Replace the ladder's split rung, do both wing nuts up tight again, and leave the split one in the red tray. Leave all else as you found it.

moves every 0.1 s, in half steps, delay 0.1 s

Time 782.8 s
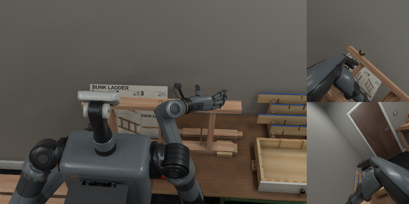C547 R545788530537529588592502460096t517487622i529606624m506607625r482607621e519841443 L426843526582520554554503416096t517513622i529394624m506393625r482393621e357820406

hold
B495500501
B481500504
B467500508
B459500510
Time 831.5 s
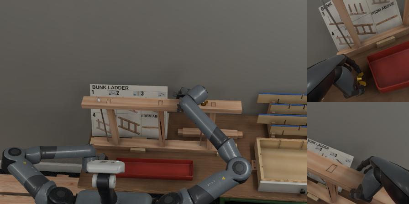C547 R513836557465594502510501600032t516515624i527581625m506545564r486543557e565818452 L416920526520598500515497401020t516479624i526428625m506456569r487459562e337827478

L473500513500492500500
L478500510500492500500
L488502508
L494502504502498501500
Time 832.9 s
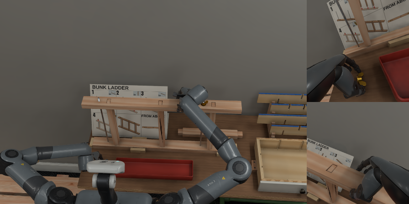C547 R513836557465594502510501600032t517515623i527581625m506545564r486543557e565818452 L410920530520598502522498403022t516481624i526427625m506456569r487459561e335827475

Lt500507500i500495500m500500501r500500501
Lt501511500i501493500m500500503r500501503
Lt501511500m500500504r500501504
L500500500m500500504
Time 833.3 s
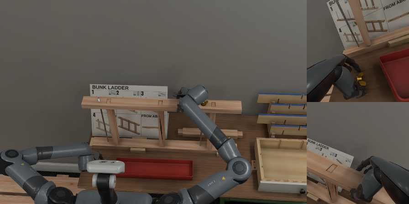C547 R513836557465594502509501600032t517515623i527581625m506545564r486543557e565818452 L410921530520598502522498403030t517486624i526422625m506456570r487459563e335827475

Lr500500502
Lt500498500i500498500
Lm500500501r500500501
Lt499497500i500499500
hold
Lt500499500
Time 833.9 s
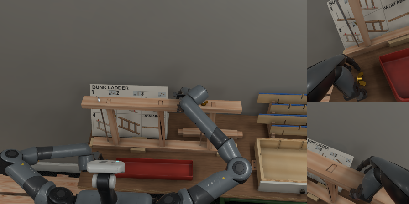C547 R513836557465594502509501600032t517515623i527581625m506545564r486543557e565818452 L410921530520598502522498403036t517490624i527418625m506456575r487460566e335827475

L500498500
L500496500500500506500t501497500i500504500e511490511
L503494499498500514500t500492499i499509499m500500497r500500498e515494517
L506494500499500523500t499500500i500499500m500499500r500500501
L506496500499500530500t499502500i500496500m500500501r500500501
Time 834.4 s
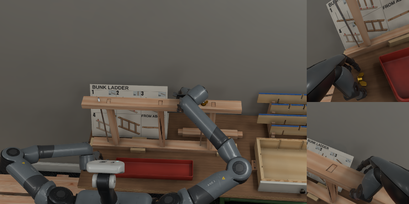C547 R513836557465594502509501600032t517515623i527581625m506545564r486543557e565818452 L410920530515599502522498403031t517487624i526422625m506456574r487460566e337826477

L506498500499500534500t500504500r500500501
L507500499498502536500
L507500499498502536500
L509498499498500536500
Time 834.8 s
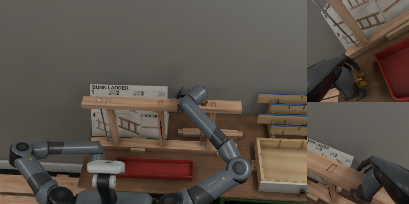C547 R513836557465594502509501600032t517515623i527581625m506545564r486543557e565818452 L410919530490600501522503402034t517489623i527418625m506456575r487460567e345827486

L508498501498500536500
L506500500500500537500
L507502499500502537500
L509500499498502536500
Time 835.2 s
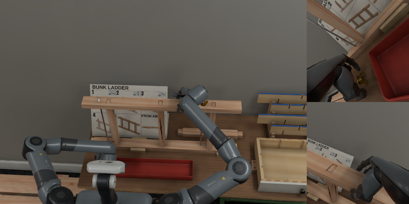C547 R513836557465594502509501600032t517515623i527581625m506545564r486543557e565818452 L411919530464593499520507402035t517489623i527418625m506456575r487460567e358829494

L507500499498500536500
L504500500500500532500
L504500500498500525500e548500514
L503502499499500517500e541494511
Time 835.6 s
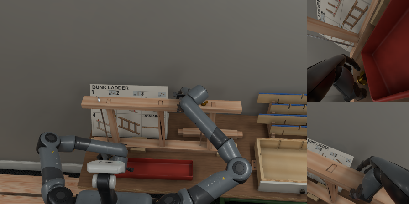C547 R513836557465594502509501600032t517515623i527581625m506545564r486543557e565818452 L412918530441581499517511402035t517489623i527418625m506456575r487460567e371831500

hold
L500500500
hold
hold
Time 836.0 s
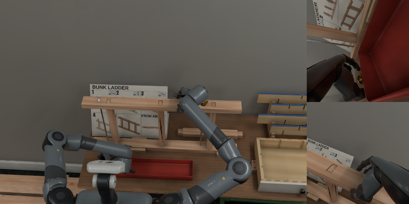C547 R513836557465594502509501600032t517515623i527581625m506545564r486543557e565818452 L412918530435576498517512402035t517489623i527418625m506456575r487460567e376830501

L500502500t500499500i500501500
Rt504533492 L500504500
L499506502500502500500
L499506502
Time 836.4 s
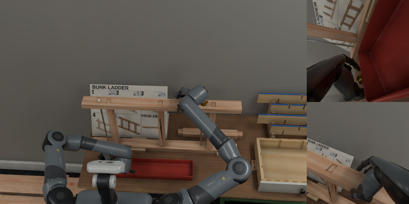C547 R513836557465594502509501600032t517515623i527581625m506545564r486543557e565818452 L412919530435576498516512402034t517488623i527419625m506456575r487460567e376830501

L499506502
hold
L500504500
hold
hold
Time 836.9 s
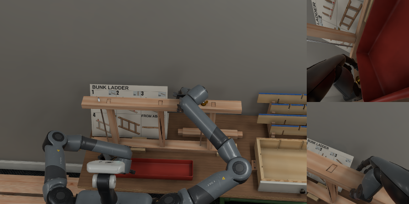C547 R513836557465594502510501600032t517515623i527581625m506545564r486543557e565818452 L412920530435576499516512402033t515488623i527419625m506456575r487460567e376831501

Lt502500501
Lt502498500i500503500
Lt502496500i500505500
L497502501
Lt501495500i499505500
Li499505500
Lt501496500
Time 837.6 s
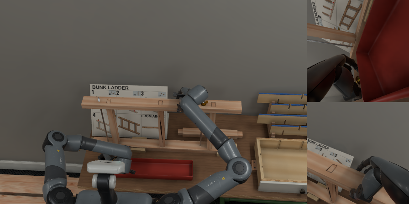C547 R513836557465594502510501600032t517515623i527581625m506545564r486543557e565818452 L412920530435576499516512402029t516486623i526424625m506456575r487460567e376831501

Lt501496500i499505500
Lt501496500i499505500
Lt501496500i500505500
Lt501496500i500506500
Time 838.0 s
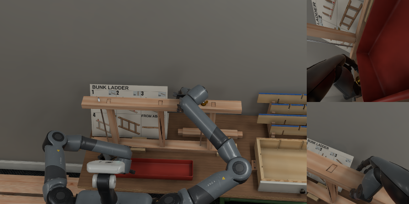C547 R513836557465594502510501600032t517515623i527581625m506545564r486543557e565818452 L412920530435576499516512402023t516482623i526428625m506456575r487460567e376831501

Lt501498500i500504499m500500499
Lt501496500i500505499m500500497r500500497
Lt501494499i500507498
Lm500500497r500500497
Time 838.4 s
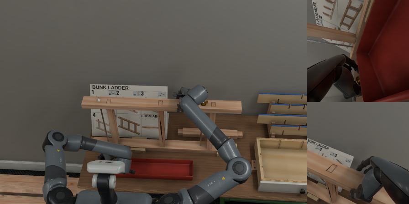C547 R513836557465594502510501600032t517515623i527581625m506545564r486543557e565818452 L412920530435576499516512402021t516481624i526429625m506456573r487460565e376831501

Lm500500497r500500497
L501500498
L501498498m500500497r500499498
L500496500t501496500i500505499
L499490502501500498500
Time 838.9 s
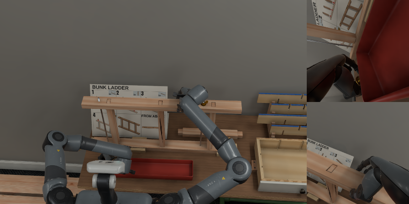C547 R513836557465594502510501600032t517515623i527581625m506545564r486543557e565818452 L412920530435576499516512402021t516480623i526430625m506456570r487459562e376831501

L499488502500498496500
L497488501501492492500
L497490503504484486500
L496492505504480480500
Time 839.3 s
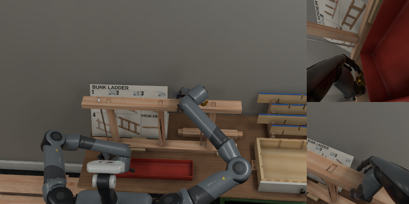C547 R513836557465594502510501600032t517515623i527581625m506545564r486543557e565818452 L412917530438578498519512402021t516481624i526430625m506456568r487459561e374829501

L495494507504476476500
L496496505504474476500
L497498507505474476500
L495498507506474474500
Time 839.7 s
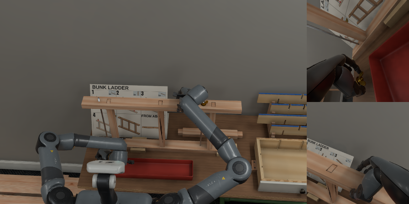C547 R513836557465594502510501600032t516515623i527581625m506545564r486543557e565818452 L411916531453588491537510408021t516481624i526430625m506456568r487459561e368830499

L494498504508476475500
L495498502510476476500
L495498502511474479500
L494500504511474479500
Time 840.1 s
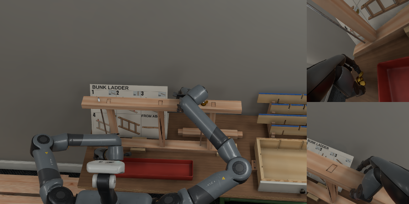C547 R513836557465594502510501600032t516515623i527581625m506545564r486543557e565818452 L411916532472595490555507417021t516481624i526430625m506456568r487459561e362831497

L497500503514476478500
L495500502514476478500
L495500502514474478500
L493502501515474480500
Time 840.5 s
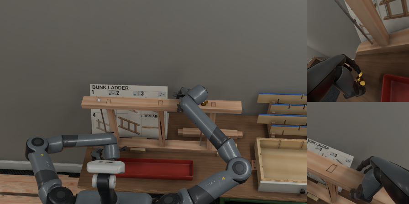C547 R513836557465594502510501600032t516515623i527581625m506545564r486543557e565818452 L410916533490599496571504430021t516481624i526430625m506456568r487459561e357832494

L496500500517476481500
L498500499518476484500
L496502500520474484500
L496502500520474484500
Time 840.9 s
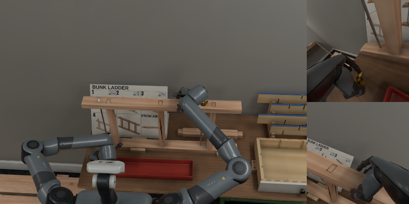C547 R513836557465594502510501600032t516515623i527581625m506545564r486543557e565818452 L410917534504600508584501445021t516481624i526430625m506456568r487459561e353833492

L496502498520474484500
L496502498521474485500
L497502497521476485500t500495499m500500501
L499502497522476488500
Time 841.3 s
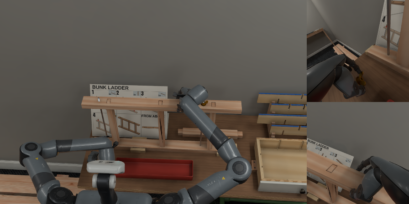C547 R513836557465594502510501600032t516515623i527581625m506545564r486543557e565818452 L409917534512596525593498463021t516481624i526430625m506456568r487459561e351835490

L501502498524474490500
L501502498523474492500
L501502498523476492500
L499504497525476493500
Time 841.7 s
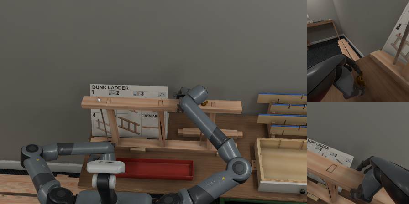C547 R513836557465594502510501600032t516515623i527581625m506545564r486543557e565818452 L409917534513589544598495480021t515480623i526430625m506456569r487459561e351839490

L499504497525476493500
L501504498520480493500e516510509
L501506498513484495500e519496512
L500506500508490497500
